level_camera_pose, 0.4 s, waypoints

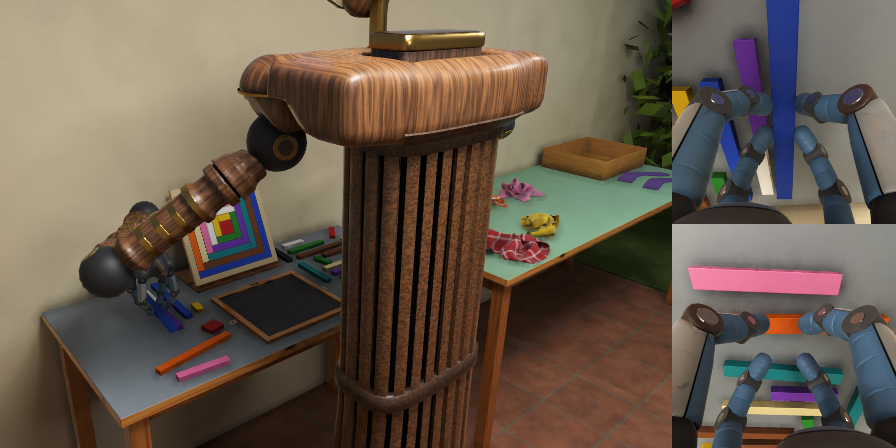R 170 851 1806, 0 100 0, -100 0 6, 48, tips 0 -34 179, 34 0 178, 0 34 178, -34 0 178. L -523 852 1512, 0 100 0, -15 0 -99, 35, tips 0 28 179, 27 -1 178, 1 -27 178, -27 1 178. Base. Camera 1715, 1 36 93, 100 -1 0
R543713702500600500400500506048t500500500i500500500m500500500r500500500 L369713628500600500485500401035t500500500i500500500m500500500r500500500 B500500500

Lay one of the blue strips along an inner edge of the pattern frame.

L392713638500600500486500401021t500497499i496503498m498504499r504498498
